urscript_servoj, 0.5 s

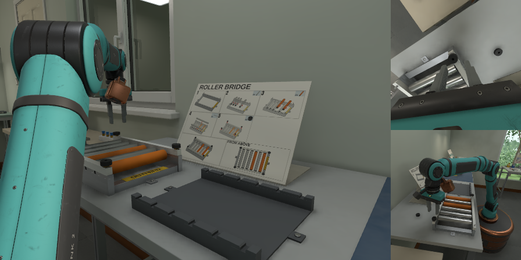R joints -32 27 62 -1 92 157, 790 450 127, 0 -2 -100, 82 -57 1, 38. Camera 14 -207 248, 91 39 -16, 39 -92 -1
servoj([-0.5566, 0.4656, 1.0827, -0.0127, 1.5979, 2.7327])
rq_move(168)

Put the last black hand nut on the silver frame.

servoj([-0.5436, 0.4775, 1.0195, -0.0594, 1.6698, 2.3159])
